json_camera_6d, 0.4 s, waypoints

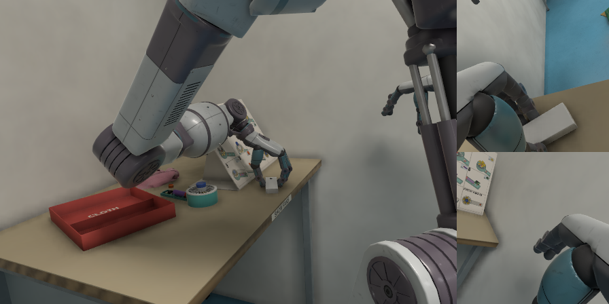R 562 -104 1094, -4 86 51, -38 -49 78, 119, tips 21 -14 152, 30 130 154, 6 130 154. L 138 94 1103, 9 97 22, -99 7 11, 33, tips 22 -32 153, 30 -85 154, 6 -86 154. Base. Camera 358, -8 -97 -21
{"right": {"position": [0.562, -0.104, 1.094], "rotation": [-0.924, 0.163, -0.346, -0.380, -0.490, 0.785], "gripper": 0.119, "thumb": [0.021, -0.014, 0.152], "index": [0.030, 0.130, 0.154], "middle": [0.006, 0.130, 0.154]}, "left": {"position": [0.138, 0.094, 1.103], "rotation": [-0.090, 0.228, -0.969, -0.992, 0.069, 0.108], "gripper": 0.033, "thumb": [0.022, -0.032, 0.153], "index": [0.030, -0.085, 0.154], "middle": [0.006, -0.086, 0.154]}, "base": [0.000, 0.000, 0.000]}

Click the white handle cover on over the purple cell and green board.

{"right": {"position": [0.562, -0.104, 1.094], "rotation": [-0.924, 0.163, -0.346, -0.380, -0.490, 0.785], "gripper": 0.119, "thumb": [0.021, -0.014, 0.152], "index": [0.030, 0.130, 0.154], "middle": [0.006, 0.130, 0.155]}, "left": {"position": [0.131, 0.075, 1.096], "rotation": [-0.081, 0.227, -0.970, -0.992, 0.071, 0.100], "gripper": 0.019, "thumb": [0.023, -0.046, 0.149], "index": [0.030, -0.075, 0.152], "middle": [0.006, -0.081, 0.153]}, "base": [-0.001, 0.000, -0.001]}
